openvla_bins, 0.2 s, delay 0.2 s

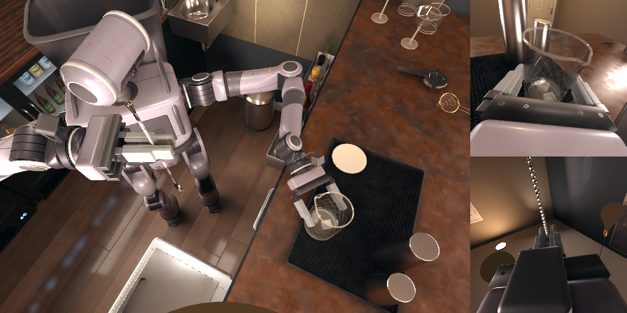R -109 -15 428, 100 -1 -2, 0 -88 48, 9. L 241 152 721, 43 87 -22, -90 40 -19, 91. Camera 1924, -4 -47 -88

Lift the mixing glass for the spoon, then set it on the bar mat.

128 128 128 128 128 128 1 120 120 112 128 131 130 190
